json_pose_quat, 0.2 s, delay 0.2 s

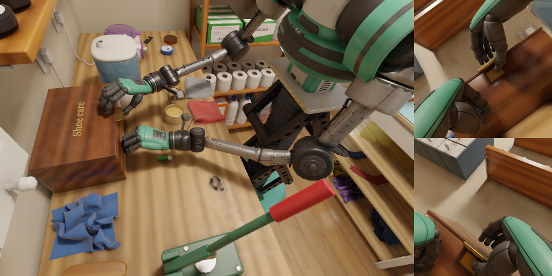R 618 -28 142, 72 37 -59, 52 27 81, 36, tips 14 21 124, 21 72 125, 4 73 126, -13 73 122, -27 75 109. L 596 42 60, 78 -13 -61, -60 10 -79, 0, tips 12 -44 121, 22 -51 125, 4 -52 125, -13 -50 121, -27 -53 110. Base. Camera 509 480 614, -24 -58 -78, -96 26 10
{"right": {"position": [0.618, -0.028, 0.142], "rotation": [0.236, 0.462, 0.762, 0.387], "gripper": 0.036, "thumb": [0.014, 0.021, 0.124], "index": [0.021, 0.072, 0.125], "middle": [0.004, 0.073, 0.126], "ring": [-0.013, 0.073, 0.122], "little": [-0.027, 0.075, 0.109]}, "left": {"position": [0.596, 0.042, 0.060], "rotation": [0.285, -0.582, 0.683, -0.338], "gripper": 0.000, "thumb": [0.012, -0.044, 0.121], "index": [0.022, -0.051, 0.125], "middle": [0.004, -0.052, 0.125], "ring": [-0.013, -0.050, 0.121], "little": [-0.027, -0.053, 0.110]}, "base": [0.000, 0.000, 0.000]}

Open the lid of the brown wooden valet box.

{"right": {"position": [0.622, -0.026, 0.142], "rotation": [0.238, 0.461, 0.762, 0.387], "gripper": 0.034, "thumb": [0.012, 0.024, 0.124], "index": [0.021, 0.072, 0.126]}, "left": {"position": [0.603, 0.042, 0.060], "rotation": [0.285, -0.582, 0.683, -0.337], "thumb": [0.013, -0.045, 0.121], "index": [0.021, -0.049, 0.125], "middle": [0.003, -0.052, 0.125], "ring": [-0.013, -0.051, 0.121]}}
